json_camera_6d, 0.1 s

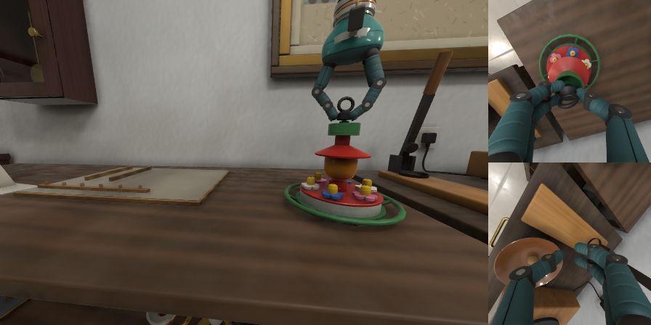R 520 -66 287, -13 84 53, -53 -51 67, 15, tips 0 -17 145, 12 16 147, -12 16 147. L 186 -93 303, 0 99 17, -86 -8 50, 16, tips 0 17 144, 12 -16 146, -12 -16 145. Base. Head 31 10. Camera 144, 0 -99 -17
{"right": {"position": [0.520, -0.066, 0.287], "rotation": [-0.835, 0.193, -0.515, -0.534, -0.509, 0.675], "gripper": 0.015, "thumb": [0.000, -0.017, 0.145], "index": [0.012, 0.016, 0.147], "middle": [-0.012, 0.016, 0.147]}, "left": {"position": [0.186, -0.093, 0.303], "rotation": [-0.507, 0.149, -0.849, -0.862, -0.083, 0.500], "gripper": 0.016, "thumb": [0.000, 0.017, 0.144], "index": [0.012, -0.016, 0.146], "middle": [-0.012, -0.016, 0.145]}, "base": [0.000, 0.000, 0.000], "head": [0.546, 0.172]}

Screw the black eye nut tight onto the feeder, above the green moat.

{"right": {"position": [0.520, -0.066, 0.287], "rotation": [-0.835, 0.193, -0.515, -0.534, -0.509, 0.675], "gripper": 0.015, "thumb": [0.000, -0.017, 0.145], "index": [0.012, 0.016, 0.147], "middle": [-0.012, 0.016, 0.147]}, "left": {"position": [0.187, -0.093, 0.304], "rotation": [-0.771, 0.111, -0.627, -0.637, -0.128, 0.760], "gripper": 0.000, "thumb": [0.000, 0.004, 0.139], "index": [0.012, -0.005, 0.142], "middle": [-0.012, -0.006, 0.142]}, "base": [0.000, 0.000, 0.000], "head": [0.544, 0.172]}
